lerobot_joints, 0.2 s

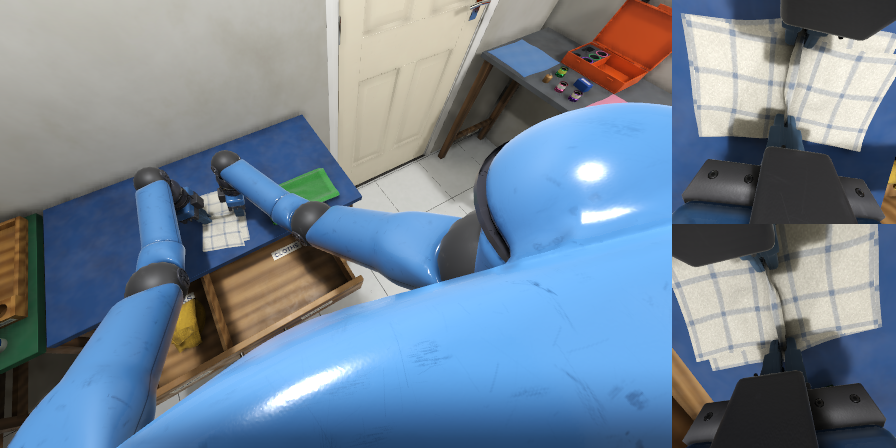R joints -21 43 46 8 -83 -57, 638 31 795, 4 17 -98, 97 -23 0, 9. L joints -4 43 45 10 -89 -100, 662 138 796, -3 -17 -98, -97 23 -1, 3. Torso joints 636. Base. Camera 84 -32 1543, 41 -23 -88, -50 -87 0
{"right_j1.pos": -20.7, "right_j2.pos": 42.5, "right_j3.pos": 46.3, "right_j4.pos": 8.5, "right_j5.pos": -83.4, "right_j6.pos": -56.5, "right_grip.pos": 9, "left_j1.pos": -3.8, "left_j2.pos": 43.3, "left_j3.pos": 44.8, "left_j4.pos": 10.1, "left_j5.pos": -89.3, "left_j6.pos": -99.7, "left_grip.pos": 3, "t1.pos": 636.3, "forward.pos": 0.0, "left.pos": 0.0, "turn_left.pos": 0.0}

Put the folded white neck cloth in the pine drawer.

{"right_j1.pos": -20.7, "right_j2.pos": 42.3, "right_j3.pos": 47.4, "right_j4.pos": 8.4, "right_j5.pos": -84.4, "right_j6.pos": -56.4, "right_grip.pos": 5, "left_j1.pos": -3.7, "left_j2.pos": 43.1, "left_j3.pos": 46.1, "left_j4.pos": 10.0, "left_j5.pos": -90.6, "left_j6.pos": -99.5, "left_grip.pos": 0, "t1.pos": 635.9, "forward.pos": 0.0, "left.pos": 0.0, "turn_left.pos": 0.0}
